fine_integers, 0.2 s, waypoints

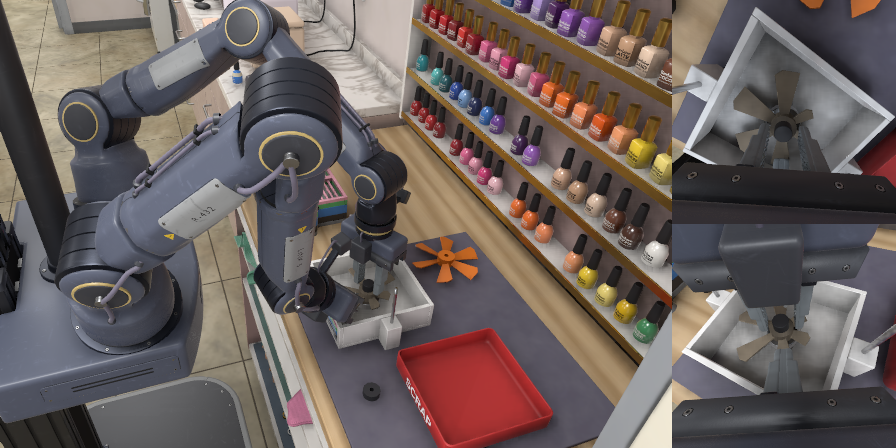R 420 -170 55, 63 36 -69, 49 -87 0, 0. L 465 -144 63, -1 0 -100, 49 -87 0, 34. Base. Camera 141 -803 755, 29 74 -61, 94 -34 3
42024,-16964,5530,-26296,-6910,-11189,0,46525,-14372,6307,-30372,-7925,83,3381,0,0,0

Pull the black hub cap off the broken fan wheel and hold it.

42108,-16913,4956,-26295,-6874,-11195,0,46577,-14349,5828,-30364,-7952,88,3381,-2,-3,1
